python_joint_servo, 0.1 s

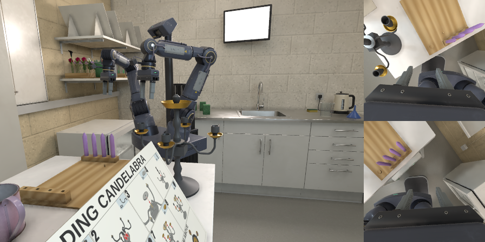R joints -47 -12 -13 104 -24 93 34, 298 -194 1243, 13 0 -99, -1 -100 0, 60. L joints 11 -14 30 103 -14 89 18, 301 203 1245, 12 0 -99, 0 -100 0, 60. Torso joints 573. Base. Camera 904 1024 1330, -70 -69 -20, -70 72 -1
right.servo_j([-0.824, -0.214, -0.227, 1.822, -0.412, 1.619, 0.593])
right.gripper.move(0.060)
left.servo_j([0.189, -0.248, 0.531, 1.801, -0.245, 1.556, 0.309])
left.gripper.move(0.060)
torso.move(0.573)
base.move(0.000, 0.000, 0.000)

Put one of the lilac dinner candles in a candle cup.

left.servo_j([0.178, -0.188, 0.571, 1.809, -0.263, 1.523, 0.347])
left.gripper.move(0.039)
